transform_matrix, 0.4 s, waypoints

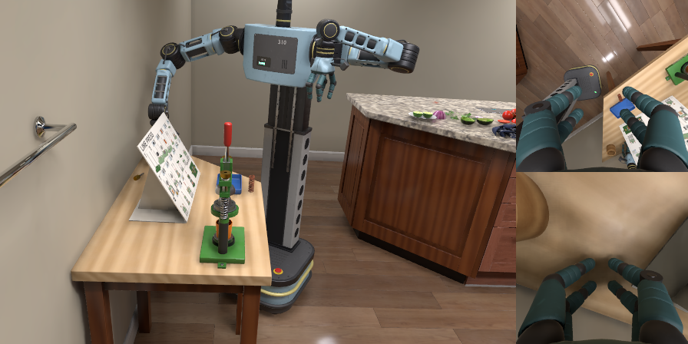R 385 -391 787, 0 0 -100, 53 85 0, 16, tips 19 -17 131, 19 16 131, -19 16 131, -19 -16 131. L 303 278 1167, -1 0 -100, 98 -18 -1, 54, tips 18 35 131, 19 -35 131, -19 -36 131, -19 35 131. Base. Camera 1665 725 1455, -83 -41 -39, -46 88 6
right matrix: -0.849 0.528 -0.003 0.385 0.528 0.849 0.004 -0.391 0.004 0.002 -1.000 0.787; gripper: 0.016; thumb: 0.019 -0.017 0.131; index: 0.019 0.016 0.131; middle: -0.019 0.016 0.131; ring: -0.019 -0.016 0.131
left matrix: 0.182 0.983 -0.008 0.303 0.983 -0.182 0.003 0.278 0.002 -0.009 -1.000 1.167; gripper: 0.054; thumb: 0.018 0.035 0.131; index: 0.019 -0.035 0.131; middle: -0.019 -0.036 0.131; ring: -0.019 0.035 0.131
base: 0.000 0.000 0.000

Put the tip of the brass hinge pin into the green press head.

right matrix: -0.974 0.219 -0.055 0.485 0.219 0.976 0.009 -0.372 0.056 -0.004 -0.998 0.803; gripper: 0.019; thumb: 0.019 -0.018 0.131; index: 0.019 0.018 0.131; middle: -0.019 0.018 0.131; ring: -0.019 -0.018 0.131
left matrix: 0.182 0.983 -0.008 0.304 0.983 -0.182 0.002 0.278 0.000 -0.008 -1.000 1.167; middle: -0.019 -0.035 0.131
